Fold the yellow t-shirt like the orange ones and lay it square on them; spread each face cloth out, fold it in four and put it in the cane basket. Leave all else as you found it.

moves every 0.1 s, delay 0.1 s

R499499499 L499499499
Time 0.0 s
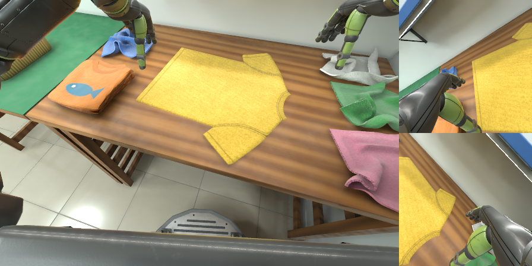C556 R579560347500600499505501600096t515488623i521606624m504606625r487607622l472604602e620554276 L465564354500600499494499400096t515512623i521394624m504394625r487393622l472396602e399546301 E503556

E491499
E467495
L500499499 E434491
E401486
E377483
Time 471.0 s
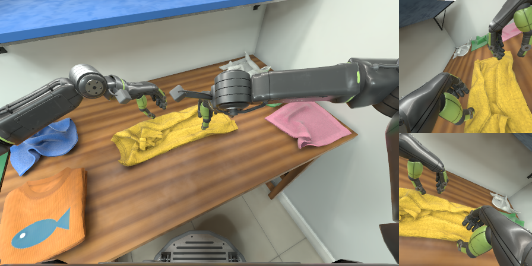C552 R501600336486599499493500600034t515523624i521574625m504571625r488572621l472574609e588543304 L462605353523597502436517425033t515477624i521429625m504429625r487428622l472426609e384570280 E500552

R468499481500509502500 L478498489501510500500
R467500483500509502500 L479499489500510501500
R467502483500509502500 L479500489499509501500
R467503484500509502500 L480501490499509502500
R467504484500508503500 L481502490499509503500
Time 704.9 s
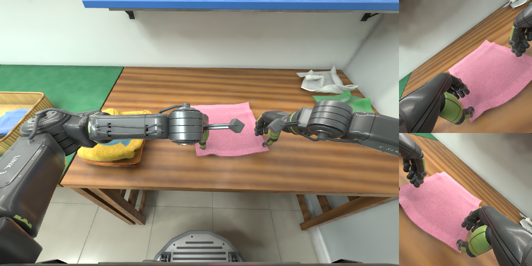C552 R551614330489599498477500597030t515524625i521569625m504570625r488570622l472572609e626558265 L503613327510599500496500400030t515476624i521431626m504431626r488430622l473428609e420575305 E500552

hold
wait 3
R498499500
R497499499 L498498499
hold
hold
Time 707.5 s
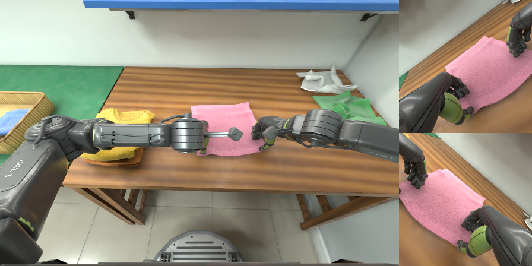C552 R550619330489599498477499597030t515524624i521569625m504568625r488569621l472572609e625561267 L503619327510599500496501400029t515475624i521431625m504431625r487431622l473428609e420579304 E500552

R500502498m500502502 Li500500501
Rt501501500
Rm500501501r500495500l500495500 Lm499499501r500499500
R499503499t500506499i500497499m500499499 Lm499498501
Rt501511498i500494499m500497499r500495500l500495500 Lr501499499
Rt500509498i500495499 Lr501500500
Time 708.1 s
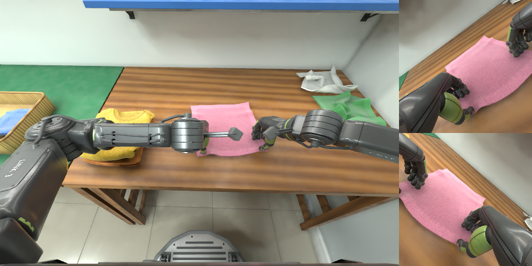C552 R550620330489599498477499597025t516527623i521567625m504568624r488565621l472567609e625561267 L503619327510599500496501400029t515476624i521431626m504431625r487430622l473428609e420579304 E500552

Rt500504499 Lt500500501m500498501
Rt500504499i500497499m500498500r500498500l500498500 Lt500496501i500506500m500504501r500504500l500505500
Rt501515495i500491498m500495499 Lt500495500m500505500r500505500
Rt503528488i499484495m500491498 Lt500493500i500507500m500505500l500505500
R500503498t503527486i499485494m500491497r500498500l500498500 Lt500493500i500507500m500506500r500504500l500505500
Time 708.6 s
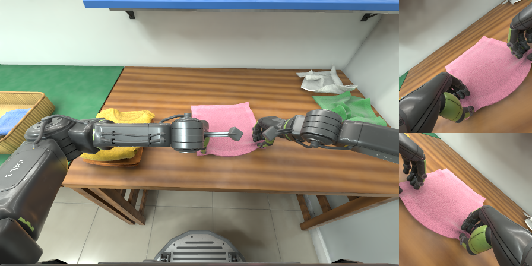C552 R550620330489599498477499597004t516541620i521559623m504563623r488563621l472564609e625561267 L503619327510599500496501400022t515473625i521436626m504435625r488434621l473433609e420578304 E500552

Rt503524487i499485494m500492498r500497500l500497500 Li500507499r500505500l500505500
Rt503524487i500483494m500492498r500496500l500497500 Lt500493499i500507499m500505500l500505500
Rt504524487l501497500 Lt500493499i500506500m500505500r500505500l500505500
R500503499t504525486i499481493m501491498r500497500l501497500 Lt500493499i500505500m500505500r500505500l500505500
Rt503526486r500497500l500497500 Li500506500m500504501r500505500l500505500
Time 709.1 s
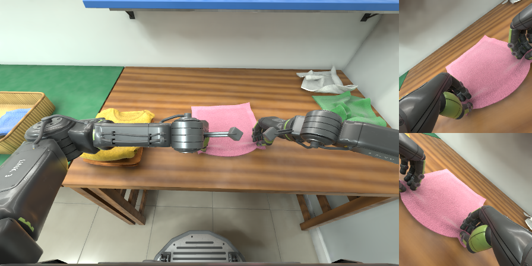C552 R550620330489599498477499597001t517543620i522559624m504559623r488558621l472560609e625561267 L503619327510599500496500400006t515465625i521445626m504442625r488441621l472440609e420578304 E500552

Rt503527485i498480492m501491497 Lt500494500i500507499m500505501r500505500l500505500
Rm500491497l500498500 L499502498t500493499i500507498m500505500r500505500l500505500
R500503498t504528485i499479492r500498500l500498500 Lt500497499i499503499m500506499r500505500l500505500
Rt503528484 Lt500487496i499508497m500504498r500507500l500505500
R500503498t504529484i499478491m500490497 Lt502472489i498516494m501507496
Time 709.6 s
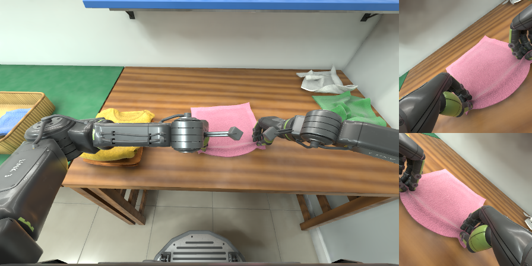C552 R550620331489599499477499597000t516543621i520559625m504558624r488555621l472557609e625561267 L503619327510599500496501400002t515464625i521447626m504447626r488448622l472448609e420578304 E500552

Rr500499500l500499500 L499502498t505459479i497524489m501511494
Rt505530483m501490496 Lt506456475i496526487m501512493
R501503498i504477491m501489496r500499500l500498500 Lt506457475i495526487
Lm502512494
L498503499i496527486
Rt506532482i504477490r500499500
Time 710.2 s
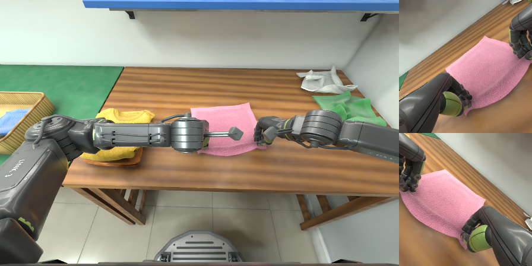C552 R549620330489599499477499597000t514542621i516559625m503557624r488553621l472554609e625561267 L503619327511599500496501400000t514460624i522447626m503448625r488453622l472451609e420578304 E500552

R501503498
Rm501489495r500498500l500499500
Ri501476490 Li496528486
L498502498
hold
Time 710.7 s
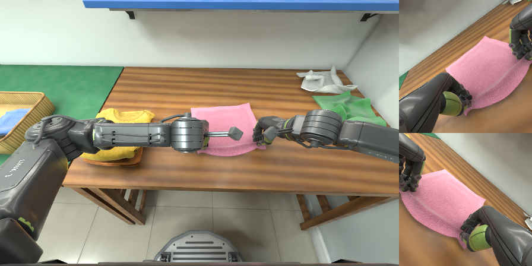C552 R549620330489599499477499597000t517543622i522559626m503557624r488551621l472553609e625561267 L503619327511599500496501400000t514459624i522447626m503448625r488453622l472451609e420579304 E500552

Rt504532481i496476489m502488495
hold
Rm501488495
L498503499
hold
R501502499
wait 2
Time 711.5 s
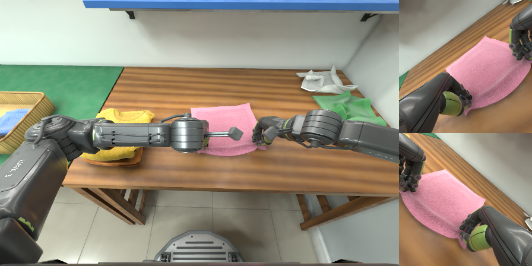C552 R549619330489599498477499597000t516543622i523559626m504556625r488551621l472553609e625561267 L503619327511599500496501400000t514459624i522447626m503448625r488453622l472451609e420579304 E500552

R500499501499500499500 L498500501
R500496503 L498496503
R500491507 L498492506
R499486509499500500500 L498488509
R498483510l501499500 L498485510
R498484510 L497485509499500500500
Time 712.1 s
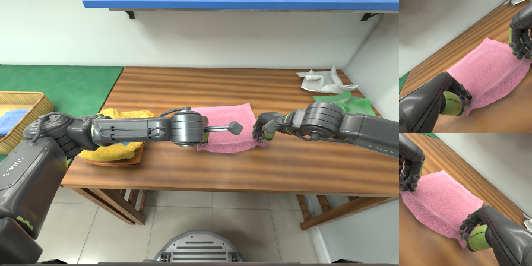C552 R549616333489599497477501597000t516543622i523558626m504556625r488551621l472553609e624560268 L503616329510599500496500400000t514459624i522447626m503448625r488453622l472451609e420577304 E500552

R498485510 L497485510
R498486511 L498486511
R498486512 L498486512
R499486512 L498487512
R498487512 L498487512
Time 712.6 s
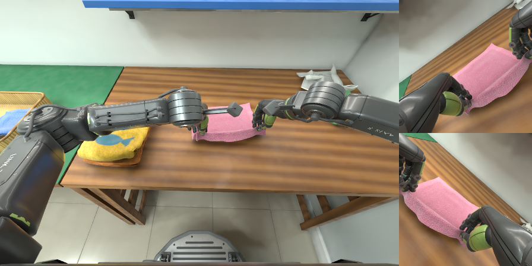C552 R549609339489599496477501597000t516543622i523558626m504556625r488551621l473552609e622558272 L502609336510599498496499400000t514459624i522447626m503448625r488453622l472451609e420572305 E500552

R498488513 L498488513
R498489514 L497489514
R498489514 L497489513e500490502
R498490512 L498490512
R498492511 L498492511
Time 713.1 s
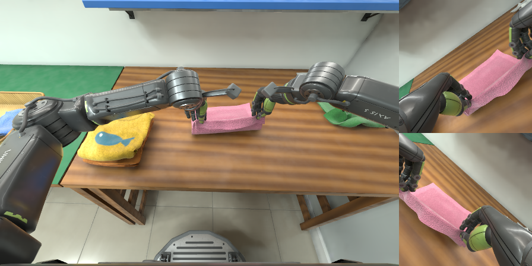C552 R548603347489599496476501597000t516543622i523558626m504556625r488551621l473552609e619556277 L502603343510599498496499400000t514459624i522447626m503448625r488453622l472451609e420568306 E500552

R498494508 L498494508
R499495505 L498495505
R499497502 L498497502
L499499500
hold
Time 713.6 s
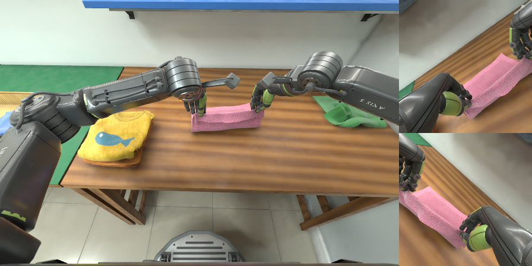C552 R548601351489599496477501597000t516543622i523558626m504556625r488551621l473552609e618555279 L501600347510599498496499400000t514459624i522447626m503448625r488453622l472451609e421566307 E500552

hold
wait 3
R499500503 L498500503
R498501508499500499500 L498501507499500500500
R498503513498500499500 L498503512
R498504515498500499500 L498505515498500500500
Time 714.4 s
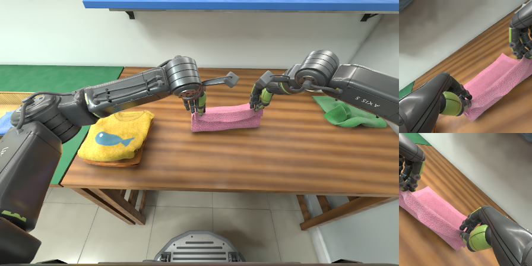C552 R547602354490599495477502597000t516543622i523558626m504556625r488551621l473552609e617555281 L501601350510599498496498400000t514459624i522447626m503448625r488453622l472451609e421567307 E500552

R497506515498501499500 L497507514498500500500
R497507514 L498508512498500499500
R498508511499500500500 L498509511
R499510510499500500500 L498509510
R498512509499500500500 L498511509500500500500
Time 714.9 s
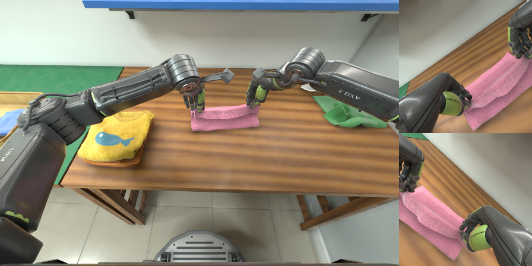C552 R547606361491599492477506597000t516543622i523558626m504556625r488551621l473552609e612557286 L500606357511599494496495400000t514459624i522447626m503448626r488453622l472451609e422568307 E500552

R498513508 L498513508499500500500
R499513507500500499500 L498513506
R499512505 L499512504
R499508503500500500500 L499509502
R499505501 L499506501500500500500
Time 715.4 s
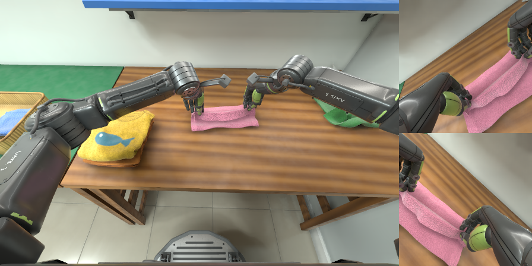C552 R546613365491599491477507597000t516543622i523558626m504556625r488551621l473552609e609560289 L500613361511599493496494400000t514459624i522447626m503448625r488453622l472451609e424571306 E500552

R499502500
hold
R499499499
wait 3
Rt504527486i497480491m501492496r499502501l499503501 Lt506464480i497523489m502508495r499497501l499497501
Rt501505497i498498497m500506499r499514502l498512502 Lt503489494i499499499m501492499r498484502l497486503
Rt500477503i499518500m500521501r500524501l498526501 Lt501520501i499478500m501477501r498469501l498470502
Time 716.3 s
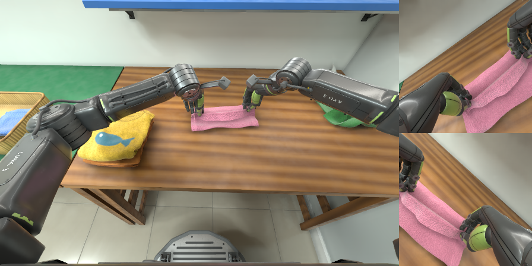C552 R546615366491599491477507597000t516543622i522559626m504556625r488551621l473553610e608561290 L500615361511599493496494400000t514459624i522447627m503448625r488453622l472450609e424572306 E500552

Rt500466503i499524500m500525500r500526500l500528499 Lt501533501i499474500m501475501r499469500l501472500
Rt500465502i500525500m500520500r501517499 Lt501537501i499477498m501480500r501482499l503478497
Rt499482500i500512499r500512499l502511498 L499499499t500519499i500485498m500487499r502490498
Rt500495500i500503500 Lt500505499i500493499l501494498
Li500497500r501496499
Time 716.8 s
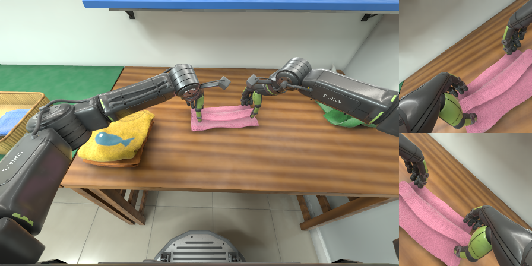C552 R546615366491599491477507597060t515509624i521585625m504583625r487581622l472584609e608561290 L500615361510599493496493400058t515492624i521419625m504419626r487419622l472416610e424572306 E500552

Rt500501500
hold
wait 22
R499499499502499501500 L499499499502500499500
R499498498504498502500 L500499499505501499500e495499499
R499498498507497503500 L500499498507502498500
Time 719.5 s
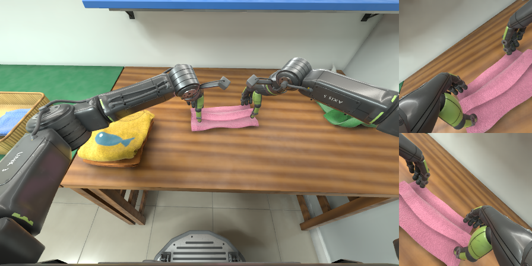C552 R546615366490599492477506597060t515509624i521584626m504584625r487585622l473587609e609561289 L500615361511599494496495400061t515491624i521415625m504416625r488415621l472413609e424573306 E500552

R499498498509497503500 L501498498509503498500
R498499498510497504500e509502490 L501499498510503498500
R498499498510498504500 L501499499511502498500
R497499500510499504500 L501500500511501498500
R496499502511500504500 L501500502511501498500
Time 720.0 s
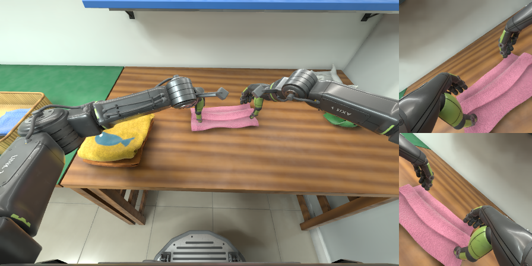C552 R545614366484598507472488595060t515509624i521584626m504584625r487585622l473587609e613562284 L501614362514598511491512401061t515491624i521415625m504415625r488415621l472413609e419574304 E500552

R496499506510500503500 L501499507510500499500
R496498511508500502500 L500499512508500499500
R496498514 L500499514505500499500
R496499514 L498499514
R496499514 L498498514
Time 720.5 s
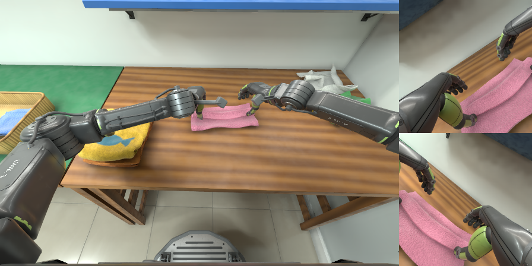C552 R543614371479595522473473592060t515509624i521584626m504584625r487585622l473587609e613566283 L502614367516595526491527404061t515491624i521415625m504415625r488415621l472413609e419578303 E500552

R497499514 L499498515
R497498514 L499498515
R498498514 L498498514e505494504
R497498515 L497498514
R497499515 L497499515
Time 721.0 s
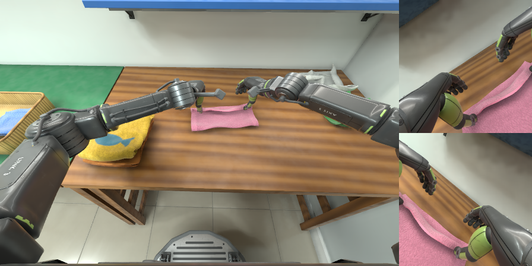C552 R542614379479595522472473592060t515509624i521584626m504584625r487585622l473587609e608566288 L501614375516595526491528404061t515491624i521415625m504415625r488415621l472413609e422576304 E500552

R497498516 L497499516
R498498516 L498498516
R499497513 L498497513
R498497510 L498497510
R498493506 L498493506500500500500
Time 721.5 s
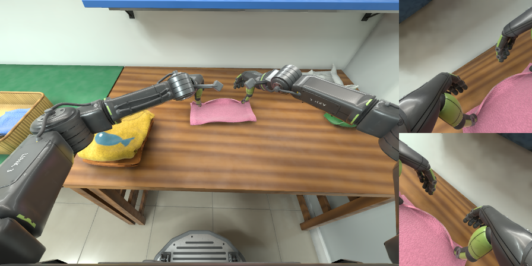C552 R541614388479595521472473592060t515509624i521584626m504584625r487585622l473587609e603565293 L500614384516595526491527404061t515491624i521415625m504415625r488415621l472413609e425574306 E500552

R499489503499500500500 L499489503499500500500
R499486501 L499486501498500500500
R499485500499500499500 L499485500
R499487500498500499500 L499487500499500501500
R499489500 L499490500499500500500
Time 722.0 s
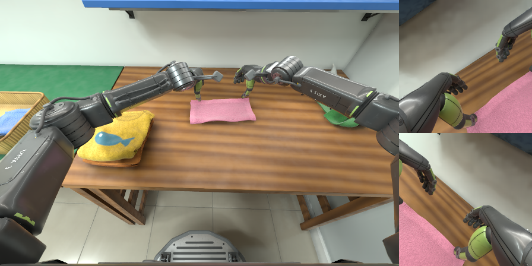C552 R541608390480596520472475593060t515509624i521584626m504584625r487585622l473587609e601562295 L500608386516596524491525404061t515491624i521415625m504415625r488415621l472413609e426570307 E500552

hold
L499498499
hold
hold
hold
R501498496500504499500t500505500i500496500m500495500r500495500l500494500 L497496496t500495500i500505500m500505500r500505500l501505500
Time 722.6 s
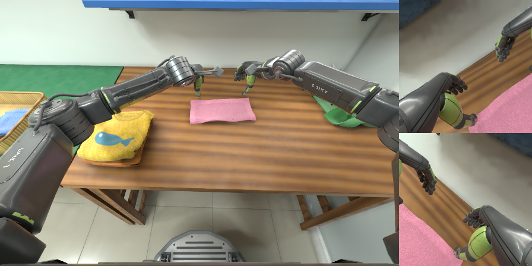C552 R541606390480596519472476593060t515509624i521584626m504584625r487585622l473587609e601561295 L500606386516596523491524403061t515491624i521415625m504415625r488415621l472413609e426570307 E500552

R502497493500508499500 L494494494500501501500t500489500m500503500
R504495491499513499500t500505500i500496500m500495500r500495500l500495500 L491490491500502501500t500495500m500504500e488493498
R506495489499516499500t500504500i500495500m500496500r500496500l500497500 L488489489500502501500t501486498i500507499m500504499e485492497
R506494488499517499500t500504500i500497500m500499500 L486488488500502501500t500502500i500501500m500502500
R505496489499518499500t501518497i500491498m500496499 L485488487500502500500
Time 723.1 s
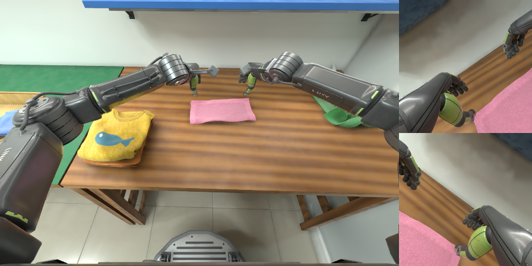C552 R544605386486597521492477597047t515515624i521578626m504578625r487578622l473579609e603561294 L496603383515596523488524404042t516479623i521423625m504421625r488420621l473418609e421568306 E500552

R505497490499518499500t500506499i500496499m500498500 L485488487500502500500
R504497490499518500500t500497500i500501500m500499500 L484489487500502501500
R504497490498518500500m500501501 L483489487500502501500
R504497490498517499500 L482489487500502501500
R502497491498516499500 L482490487500502501500
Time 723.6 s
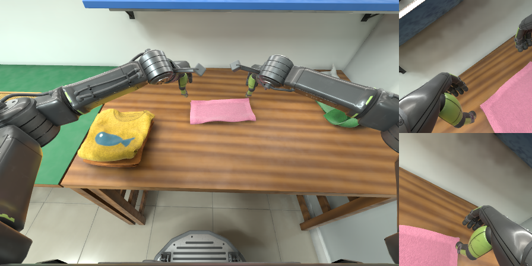C552 R547604381494597522525480595043t515518624i521576625m504576625r487577622l473579609e602561295 L487597376515596522485525404049t515485624i521421625m504421625r488420621l473418609e411566303 E500552

R502499492498517500500 L482490487500502501500
R501499493498517500500 L481490486499502500500
R501499494498516500500 L480490486499502500500
R499499494498516501500 L479490486500502501500e479492487
R499499494498516501500 L479490486e480491487
